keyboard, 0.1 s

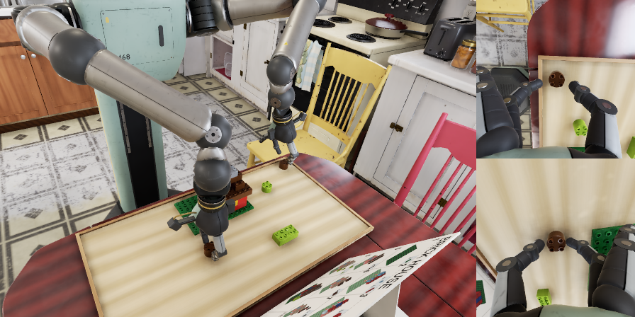R -26 618 468, 0 100 0, -50 0 87, 35, tips 0 -28 145, 23 99 132, 0 25 147, -23 102 129. L 195 593 830, 21 97 12, 52 0 -85, 43, tips 0 31 145, 23 -101 131, 0 -29 147, -23 -103 129. Base. Camera 1411, 4 60 80, 100 -7 0

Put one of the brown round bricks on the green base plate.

R> x21 thumb 0 1 0 middle 0 -2 0
